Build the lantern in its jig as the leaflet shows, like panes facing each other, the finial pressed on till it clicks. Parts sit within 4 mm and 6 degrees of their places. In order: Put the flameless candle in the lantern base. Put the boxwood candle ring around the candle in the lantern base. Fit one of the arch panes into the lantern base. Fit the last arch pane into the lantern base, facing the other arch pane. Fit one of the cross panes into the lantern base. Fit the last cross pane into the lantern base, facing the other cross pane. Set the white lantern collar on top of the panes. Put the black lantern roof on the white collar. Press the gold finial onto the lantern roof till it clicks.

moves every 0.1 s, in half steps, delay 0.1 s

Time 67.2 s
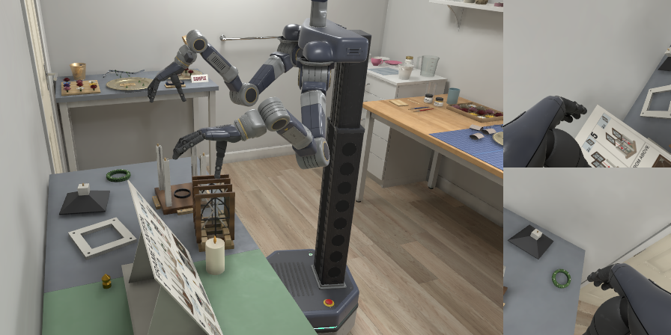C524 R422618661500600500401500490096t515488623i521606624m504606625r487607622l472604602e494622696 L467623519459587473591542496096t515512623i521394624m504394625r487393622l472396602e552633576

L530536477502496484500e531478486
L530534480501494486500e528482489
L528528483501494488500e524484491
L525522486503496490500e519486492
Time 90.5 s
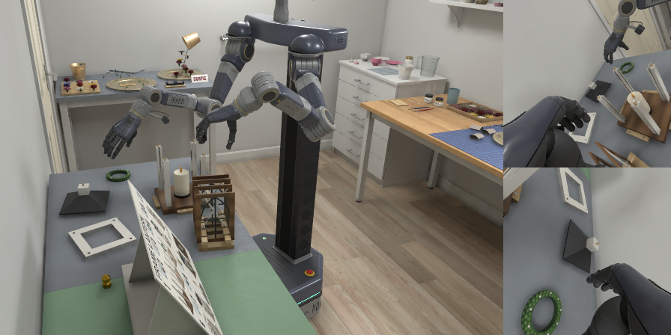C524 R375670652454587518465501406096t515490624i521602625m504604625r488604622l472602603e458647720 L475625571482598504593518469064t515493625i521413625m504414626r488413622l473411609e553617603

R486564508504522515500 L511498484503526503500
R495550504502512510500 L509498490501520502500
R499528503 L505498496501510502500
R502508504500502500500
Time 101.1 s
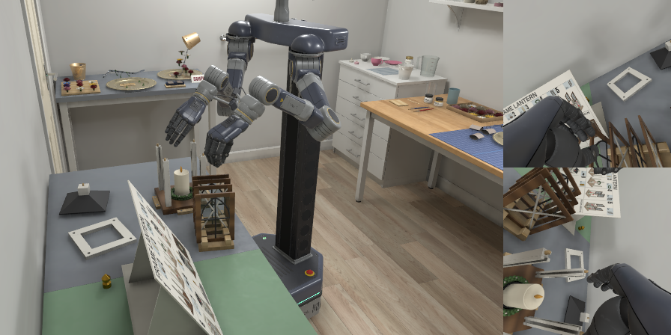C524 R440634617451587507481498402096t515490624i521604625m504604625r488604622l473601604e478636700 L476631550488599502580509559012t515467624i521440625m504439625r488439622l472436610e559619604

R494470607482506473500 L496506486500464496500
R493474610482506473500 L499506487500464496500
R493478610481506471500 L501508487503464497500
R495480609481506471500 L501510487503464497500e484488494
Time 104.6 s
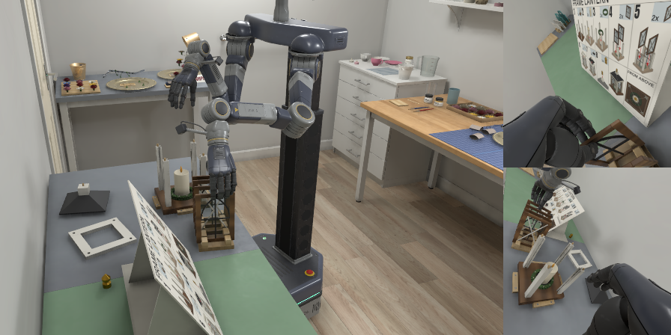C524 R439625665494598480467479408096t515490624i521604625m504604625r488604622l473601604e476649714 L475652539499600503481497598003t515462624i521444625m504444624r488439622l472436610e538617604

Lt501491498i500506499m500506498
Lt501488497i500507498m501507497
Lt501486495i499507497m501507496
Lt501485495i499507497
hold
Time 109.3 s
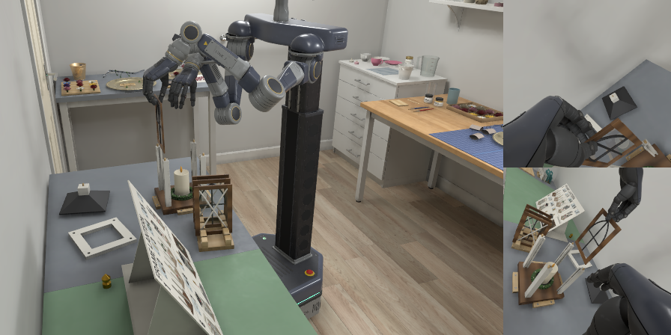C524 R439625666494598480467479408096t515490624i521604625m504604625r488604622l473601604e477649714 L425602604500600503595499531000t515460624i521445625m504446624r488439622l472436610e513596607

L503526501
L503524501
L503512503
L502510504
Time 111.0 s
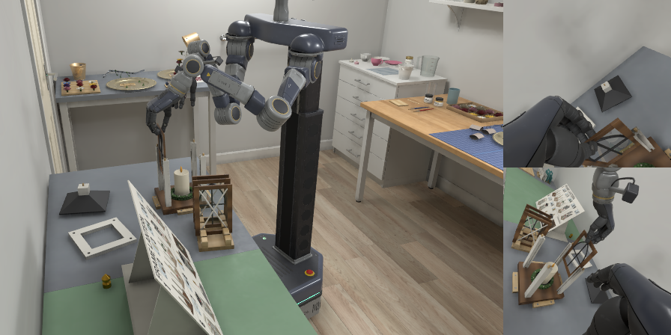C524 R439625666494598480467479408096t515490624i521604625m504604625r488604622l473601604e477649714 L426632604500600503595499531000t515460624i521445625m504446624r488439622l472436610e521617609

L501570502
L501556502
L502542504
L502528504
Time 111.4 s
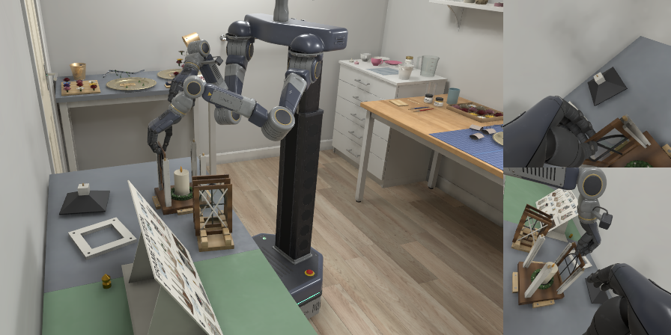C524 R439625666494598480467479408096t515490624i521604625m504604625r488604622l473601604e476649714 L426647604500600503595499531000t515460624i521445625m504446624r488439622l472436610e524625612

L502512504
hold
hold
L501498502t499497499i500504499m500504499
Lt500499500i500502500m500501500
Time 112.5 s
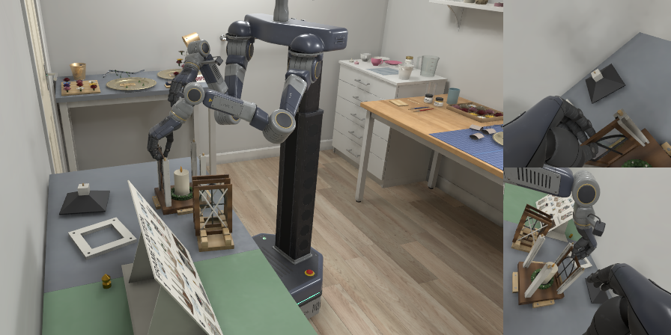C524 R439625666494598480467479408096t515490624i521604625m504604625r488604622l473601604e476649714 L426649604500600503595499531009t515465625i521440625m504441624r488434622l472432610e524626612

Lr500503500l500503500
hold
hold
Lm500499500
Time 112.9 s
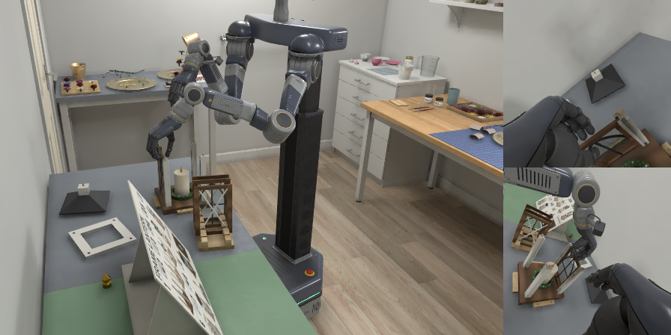C524 R439625666494598480467479408096t515490624i521604625m504604625r488604622l473601604e476649714 L426649604500600503595499531017t515470624i521437625m504438625r488436622l472434610e524626612

L502496504
L502482504
L501464502
L501442502
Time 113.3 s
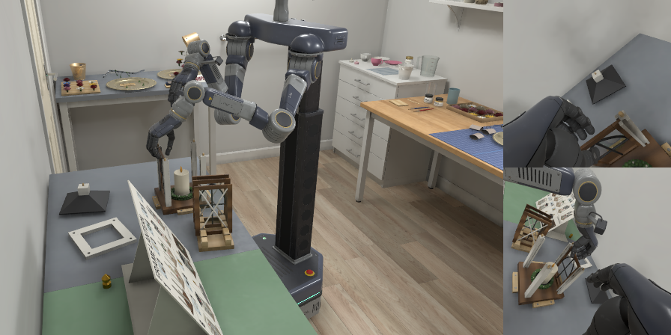C524 R439625666494598480467479408096t515490624i521604625m504604625r488604622l473601604e476649714 L426646604500600503595499531018t515470624i521437625m504437625r488436622l472434610e523624611

L501424502e483456486
L500412504e480448485
L502412504e477448488
L501426502e481454491
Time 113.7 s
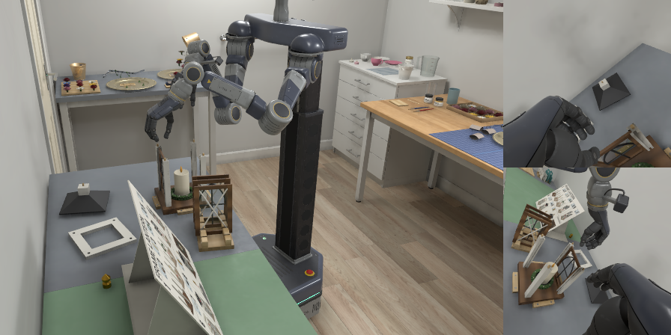C524 R439625666494598480467479408096t515490624i521604625m504604625r488604622l473601604e477649714 L426628604500600503595499531018t515470624i521437625m504437625r488436622l472434610e520614608

L501446502
L502472504
hold
L501498502
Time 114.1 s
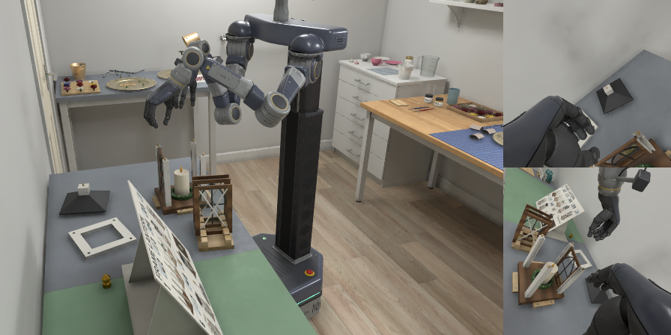C524 R439625666494598480467479408096t515490624i521604625m504604625r488604622l473601604e476649714 L426621604500600503595499531018t515470624i521437625m504437625r488436622l472434610e518609608

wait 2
R501496502498500501500
R499488498496500502500
R496478495493500503500e482496499
R494466492490500507500e470494502
R494456487486502508500e464492502
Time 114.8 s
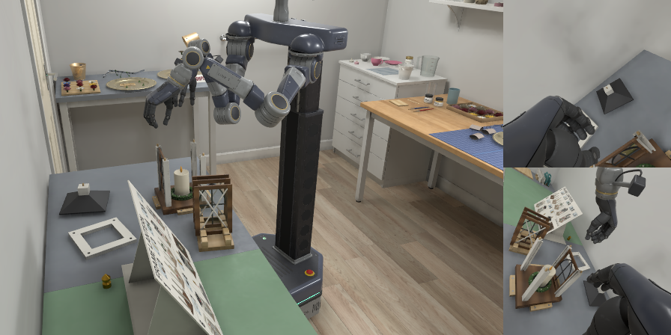C524 R438621664492597477468475409096t515490624i521604625m504604625r488604622l473601604e473648713 L426621604500600503595499531018t515470624i521437625m504437625r488436622l472434610e518609608

R496450485483500507500e458490503
R496444486482500508500e448488505
R498442486482498510500e441484510
R501442487483498512500e437482516
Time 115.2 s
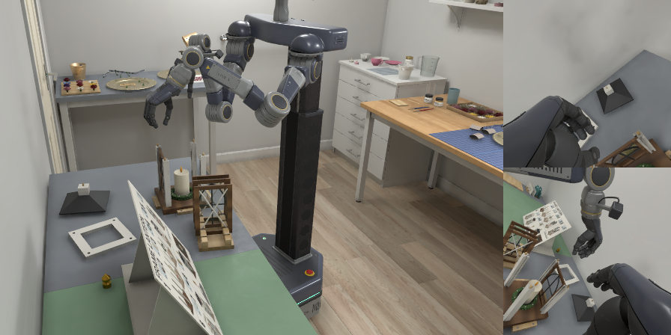C524 R437610660485593465470462413096t515490624i521604625m504604625r488604622l473601604e462645714 L426621604500600503595499531018t515470624i521437625m504437625r488436622l472434610e518609607

R505446487485496511500e432480523
R510456489488496507500e428478531
R512468493492494506500e428476540
R513482494496494506500e429476548
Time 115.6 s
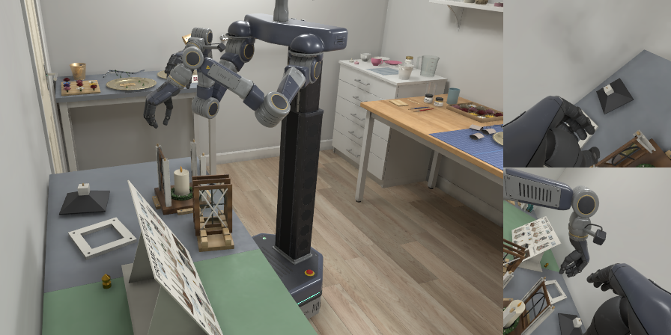C524 R438599656480588456475452416096t515490624i521604625m504604625r488604622l473601604e447640721 L426621604500600503595499531018t515470624i521437625m504437625r488436622l472434610e518609608

R513498499500494504500e432476553
R512514502504496500500e437474560
R509528505509498496500e443472564
R506540508513498494500e449472568
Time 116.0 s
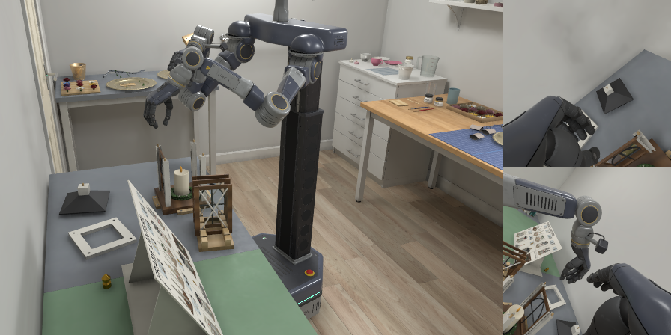C524 R440600655479588457479453414096t515490624i521604625m504604625r488604622l473601604e432634733 L426621604500600503595499531018t515470624i521437625m504437625r488436622l472434610e518609607

R502550514514500492500e456474569
R498556520515502489500e464476568
R497556523517504488500e470476563
R496554526517504488500e478476555
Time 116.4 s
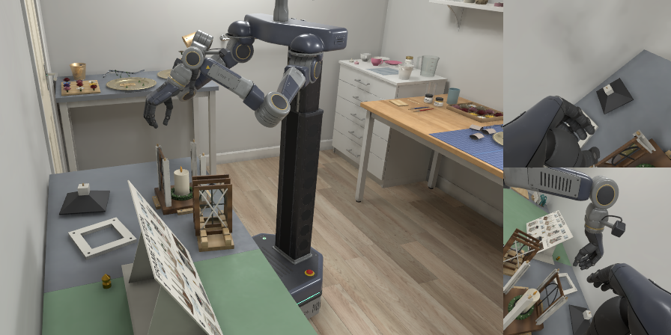C524 R440612659485593468476465410096t515490624i521604625m504604625r488604622l473601604e424628748 L426621604500600503595499531018t515470624i521437625m504437625r488436622l472434610e518609607

R496550526515506489500e483480551
R497542523511506491500e488484542
R497532519509504492500e492488532
R497522514508504494500e495492519
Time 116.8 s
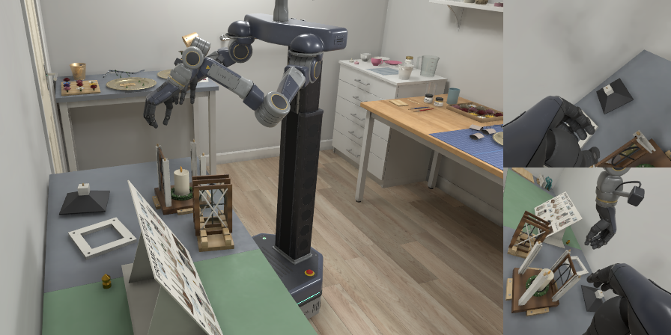C524 R439623664491597478470476408096t515490624i521604625m504604625r488604622l473601604e421624757 L426621604500600503595499531018t515470624i521437625m504437625r488436622l472434610e518609608

R499510507e498496510
R502502504
hold
hold
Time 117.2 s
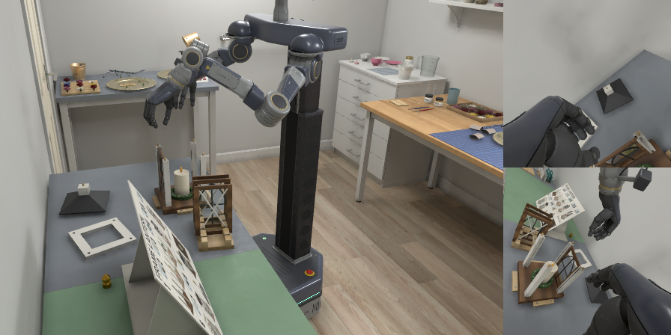C524 R439625666493598481468479408096t515490624i521604625m504604625r488604622l473601604e421624758 L426621604500600503595499531018t515470624i521437625m504437625r488436622l472434610e518609608

hold
hold
R503498501
R504498498
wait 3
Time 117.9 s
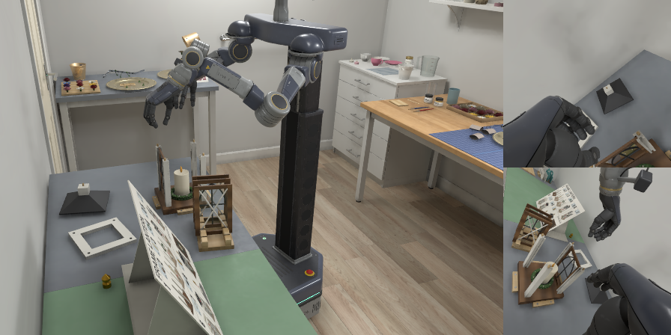C524 R439625665493598481468479408096t515490624i521604625m504604625r488604622l473601604e421623758 L426621604500600503595499531018t515470624i521437625m504437625r488436622l472434610e518609608

L515498489500488500500t500499500m500499500r500503500l500503500
L531498476498476501500t500494499i500502500m500501500
L541500465498468501500t500497500m500503500
L546502461500464500500t500496499m500501500
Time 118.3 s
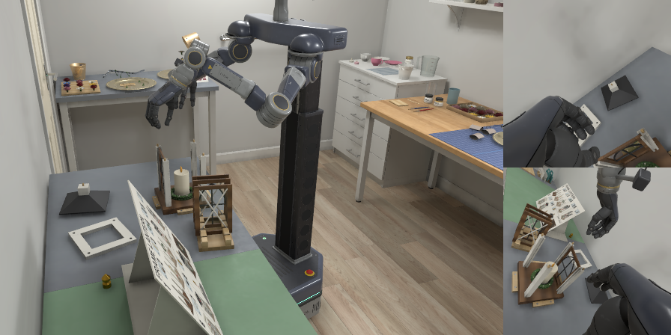C524 R439625665493598481468479408096t515490624i521604625m504604625r488604622l473601604e421623758 L430621600499600502591500542015t515467624i521438625m504437625r488439622l472436610e522611606

L548504460500464500500t501491497i499505498m500502499
L548504460497464499500t500499500i500501500m499500500
L547504458497462499500t500495499i500503500m500502500
L547504458497462499500t501491497i500504499m500503499e525500492
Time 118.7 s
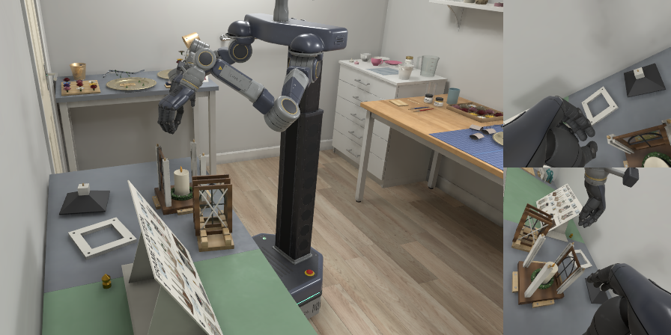C524 R439625665493598481468479408096t515490624i521604625m504604625r488604622l473601604e421623758 L440622591499600501575500566007t516462623i521441624m504439625r488439622l472437610e528613605

L548506460497464499500t500505502i500499501m500501501e525498492
L548508460498464501500t499508502i500497501
L546510461500462500500
L546510461499462498500
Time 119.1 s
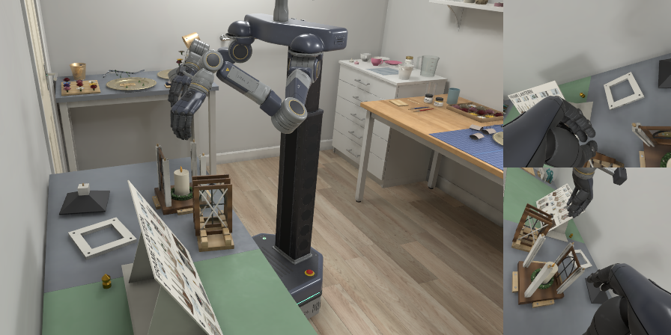C524 R439625665493598481468479408096t515490624i521604625m504604625r488604622l473601604e421624758 L450624581498600500554501584010t515465624i521440625m504440626r488439622l472437610e533614604

L546512461497464499500
L546516461498464501500
L544520461498462501500
L544524461497462499500e513504499
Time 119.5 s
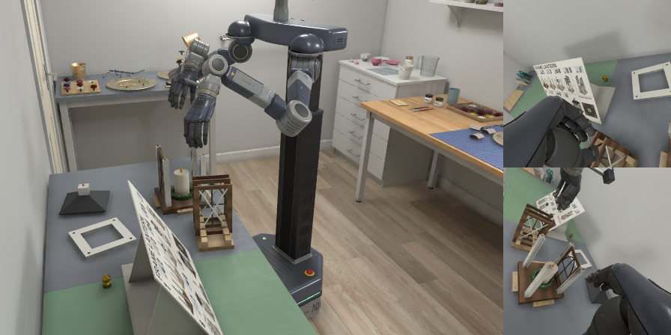C524 R439625665493598481468479408096t515490624i521604625m504604625r488604622l473601604e421624758 L460627572498600499527502596012t515467624i521439625m504440626r488439622l472437610e536616604

L540528466497464499500
L537534469497464499500
L533544475499462498500
L524548481498464501500
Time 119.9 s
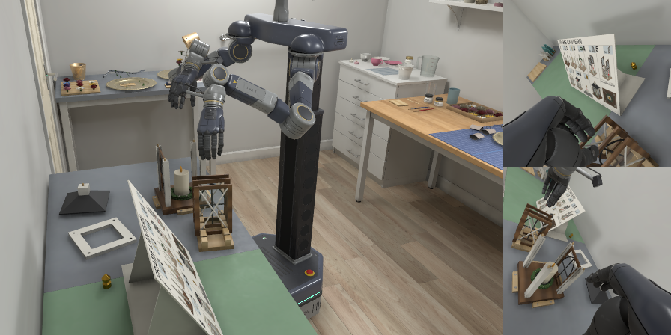C524 R439625665493598481468479408096t515490624i521604625m504604625r488604622l473601604e421624758 L468635564500600497499503600012t515467624i521439625m504440626r488439622l472437610e538619605

L515546489498474501500
L509540496500482500500
L503522501
L501506502
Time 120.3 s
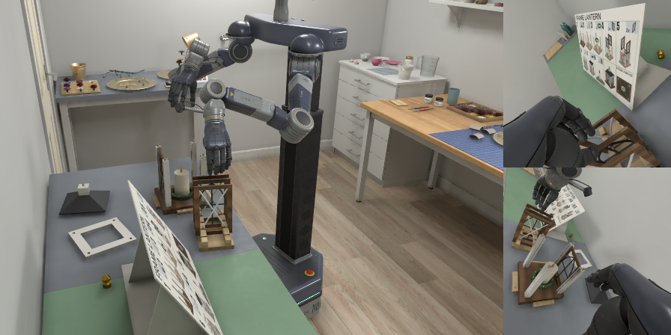C524 R439625665493598481468479408096t515490624i521604625m504604625r488604622l473601604e421624758 L471644561500600497482503598012t515467624i521439625m504440626r488439622l472437610e538623606

L502498504497500499500
L502498504
L502498504500500500500
L501502502
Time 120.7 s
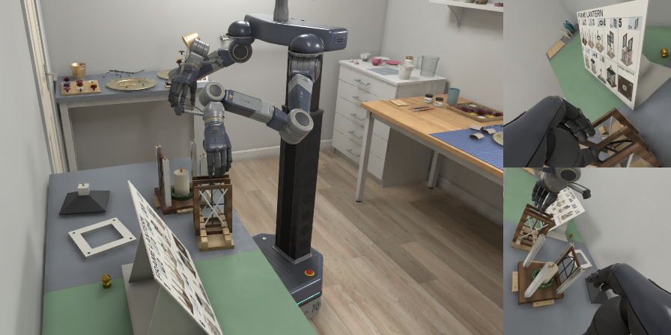C524 R439625665493598481468479408096t515490624i521604625m504604625r488604622l473601604e421624758 L471644561500600496481504598012t515467624i521439625m504440626r488439622l472437610e538623607

L500514504
L498526505
L498530505e506508504
L502526504e508508503
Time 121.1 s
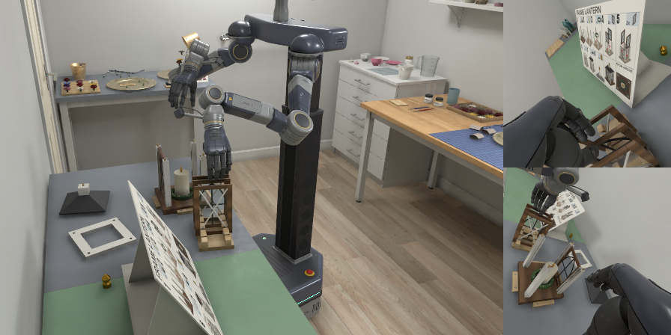C524 R439625665493598481468479408096t515490624i521604625m504604625r488604622l473601604e421624758 L471649562500600496481504598012t515467624i521439625m504440626r488439622l472437610e538625608

L503514503
hold
L501498502
hold
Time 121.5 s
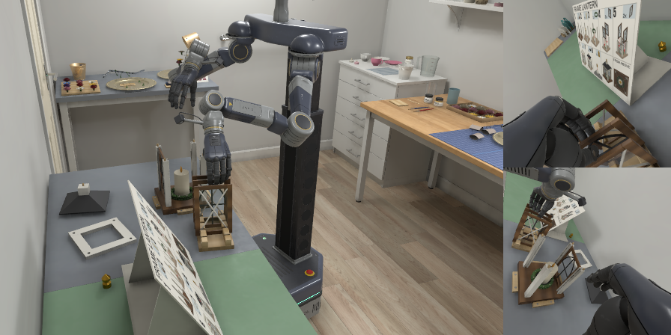C524 R439625665493598481468479408096t515490624i521604625m504604625r488604622l473601604e421624758 L471652562500600496481504598012t515467624i521439625m504440626r488439622l472437610e539626608

hold
hold
Lt500499500i500501500m500501500
Lt501492499i500505499m500506497
Lm500507497
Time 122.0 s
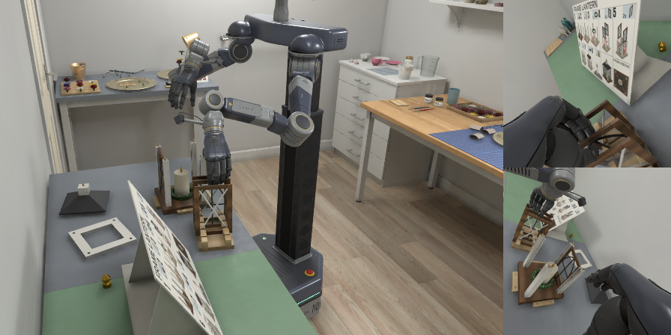C524 R439625665493598481468479408096t515490624i521604625m504604625r488604622l473601604e421624758 L471652562500600496481504598011t515467624i521440625m504440626r488439622l472437610e539626608

Lt501492499i500505499m500506498
Lt501493499i500505498m501505498
Lt501492499i500506498m501506498
Lt500491498i500506498m501506497
Lt500488497m501507497
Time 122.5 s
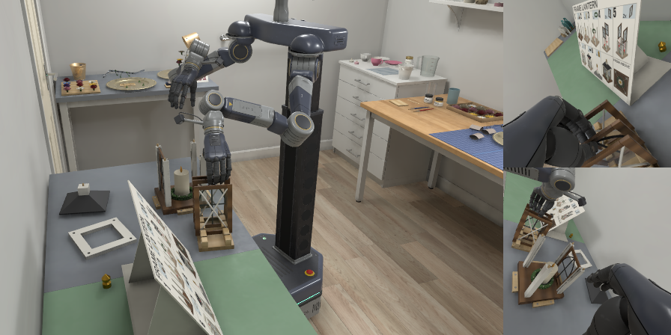C524 R439625665493598481468479408096t515490624i521604625m504604625r488604622l473601604e421624758 L471652562500600496481504598001t516461625i522445624m504445624r488439622l472437610e539626608

Lt501485495m500507496
Lt500485495i499506498
hold
hold
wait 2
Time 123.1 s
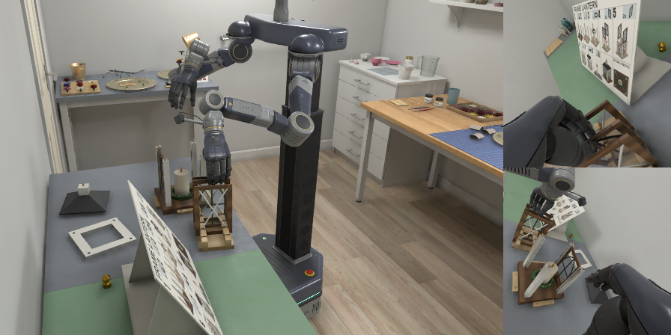C524 R439625665493598481468479408096t515490624i521604625m504604625r488604622l473601604e421624758 L471652562500600496481504598000t515460625i521445625m504445624r488439622l472437610e539626608

L503500501
hold
hold
hold
L502496499503500501500
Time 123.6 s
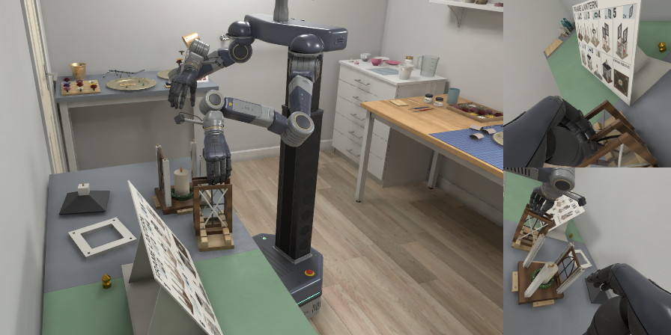C524 R439625665493598481468479408096t515490624i521604625m504604625r488604622l473601604e421624758 L471652562500600496481504598000t515460625i521445625m504445624r488439622l472437610e539626608

L502488495
L503472497
L503458501
L502454504
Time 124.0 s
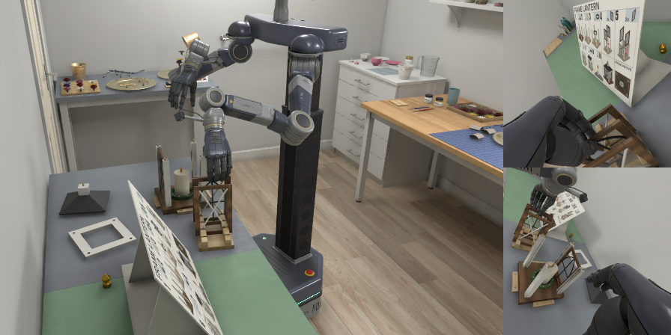C524 R439625665493598481468479408096t515490624i521604625m504604625r488604622l473601604e421624758 L471647561500600497481503598000t515460625i521445625m504445624r488439622l472437610e538624607

L500462504
L500478504
hold
hold
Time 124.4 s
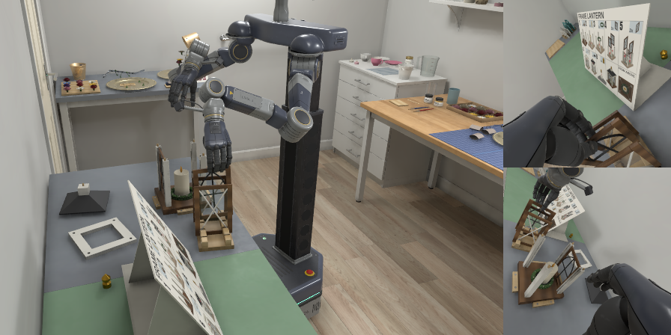C524 R439625665493598481468479408096t515490624i521604625m504604625r488604622l473601604e421624758 L471641561500600497481503598000t515460625i521445625m504446623r488439622l472437610e537621606

hold
L501468502
L501434502e489460485
L500410504
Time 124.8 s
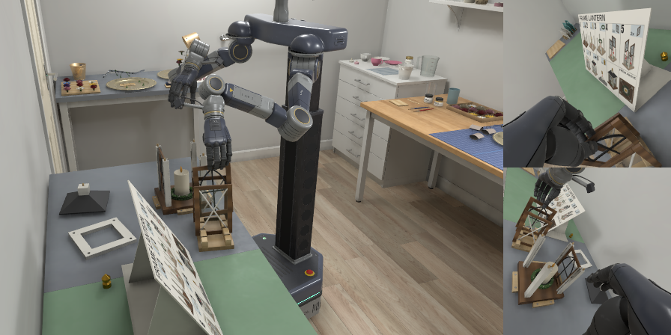C524 R439625665493598481468479408096t515490624i521604625m504604625r488604622l473601604e421624758 L471635561500600497481503598000t515460625i521445625m504446623r488439622l472437610e536617604

L501400508500502500500
L499396513502506499500
L497400519502512499500
L494416522503522501500e492448491
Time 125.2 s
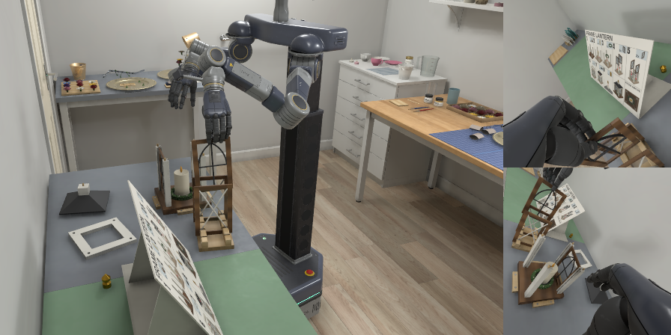C524 R439625665493598481468479408096t515490624i521604625m504604625r488604622l473601604e421624758 L471613563500600498486502599000t515460625i521445625m504446623r488439622l472437610e532605601

L493436525503530501500
L495448528502534499500
L494454531502536499500
L492458536503536501500
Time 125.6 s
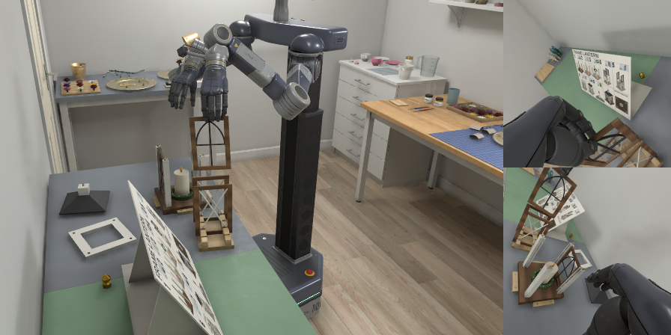C524 R439625665493598481468479408096t515490624i521604625m504604625r488604622l473601604e421624758 L469602568500600500507500600000t515460625i521445625m504446623r488439622l472437610e532600600

L490464542503536501500e511480495
L487470547503536501500e515470494
L486476549503534501500e517476495
L485484552503534501500e514482496
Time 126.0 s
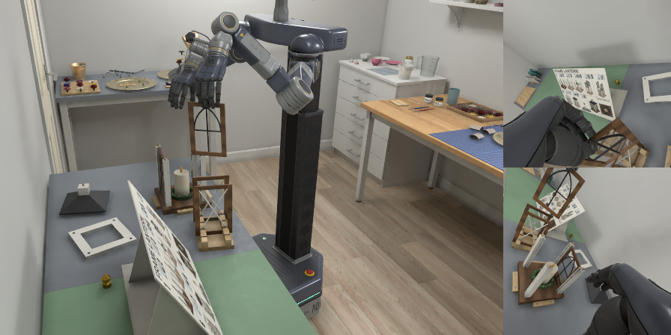C524 R439625665493598481468479408096t515490624i521604625m504604625r488604622l473601604e421623758 L466594578500600502537499593000t515460625i521445625m504446623r488439622l472437610e535594599

L484490555503536501500e512484497
L484494555503536501500e512482497
L487498556504536500500e512482497
L487498556504536500500e512486497
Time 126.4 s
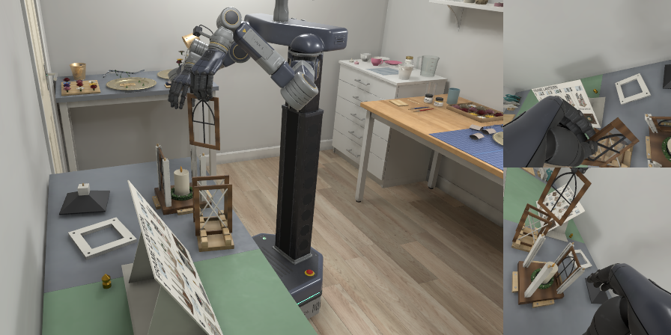C524 R439625665493598481468479408096t515490624i521604625m504604625r488604622l473601604e421624758 L462593590500600504561497579000t515460625i521445625m504446623r488439622l472437610e539590598

L484498555503536501500e513486499
L484500555503536501500e506488499
L485504556503534501500e494500501
L484506555503534501500e485510500
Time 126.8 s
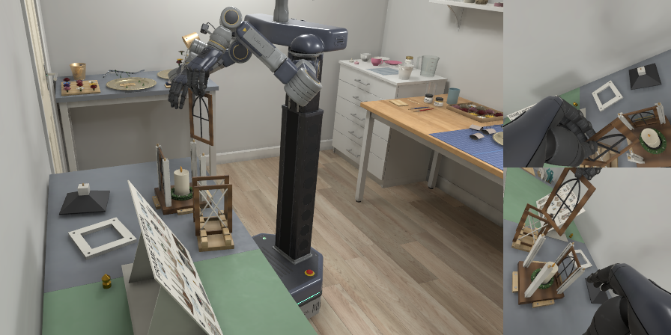C524 R439625665493598481468479408096t515490624i521604625m504604625r488604622l473601604e421623758 L459594602501600505580496560000t515460625i521445625m504446623r488439622l472437610e540588598

L484510555504536500500e486516502
L485518552504536500500
L487524545503534501500
L494530531502526499500
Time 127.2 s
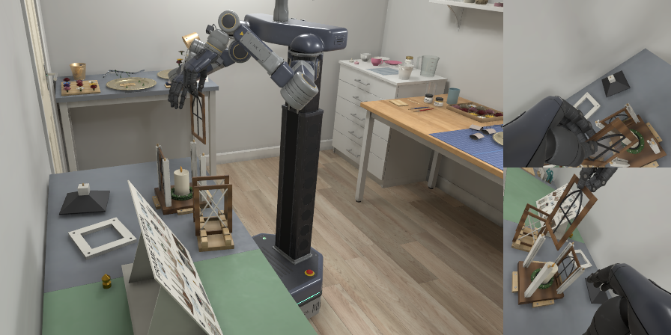C524 R439625665493598481468479408096t515490624i521604625m504604625r488604622l473601604e421624758 L455598613503600507593495536000t515460625i521445625m504446623r488439622l472437610e537593599

L498530516502518499500
L501518506
L503506501501502502500
hold
